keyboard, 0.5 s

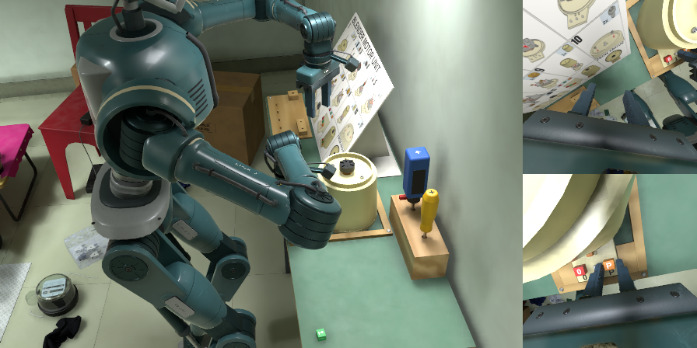R 31 907 949, 17 99 1, 7 0 -100, 23. L 88 754 1177, 0 100 0, -66 0 -75, 50. Base. Camera 1734, -4 63 77, 100 7 0

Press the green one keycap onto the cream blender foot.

R> a1 r36 s17 q1 z11
